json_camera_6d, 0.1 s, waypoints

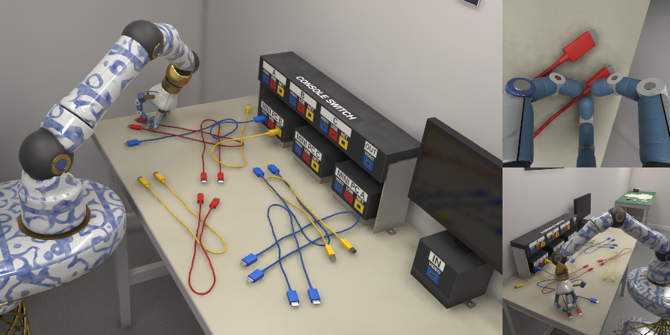R -317 -139 1868, -53 63 56, -17 -73 66, 13, tips 0 -14 132, 12 7 133, -12 7 132. Base. Camera 909, 7 -84 -53
{"arm": {"position": [-0.317, -0.139, 1.868], "rotation": [-0.830, -0.257, -0.495, -0.168, -0.731, 0.661], "gripper": 0.013, "thumb": [0.000, -0.014, 0.132], "index": [0.012, 0.007, 0.133], "middle": [-0.012, 0.007, 0.132]}, "base": [0.000, 0.000, 0.000]}

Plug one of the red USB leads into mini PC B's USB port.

{"arm": {"position": [-0.318, -0.137, 1.871], "rotation": [-0.829, -0.257, -0.497, -0.166, -0.736, 0.657], "gripper": 0.001, "thumb": [0.000, -0.007, 0.133], "index": [0.008, 0.005, 0.133], "middle": [-0.007, 0.004, 0.133]}, "base": [0.000, 0.000, -0.001]}
